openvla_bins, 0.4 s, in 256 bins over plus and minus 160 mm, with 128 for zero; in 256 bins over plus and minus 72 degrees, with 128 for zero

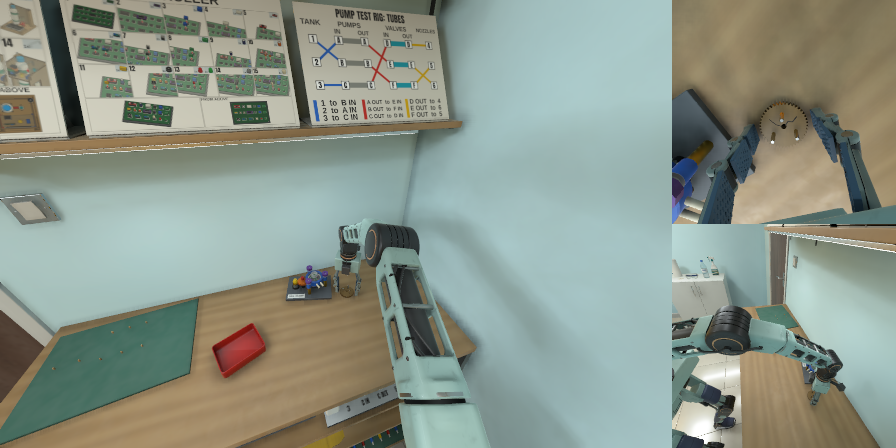R 47 277 955, 0 86 51, 97 12 -20, 70. Base. Camera 1535, 0 -85 -52

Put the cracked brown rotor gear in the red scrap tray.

128 128 128 129 128 128 57 128 128 128
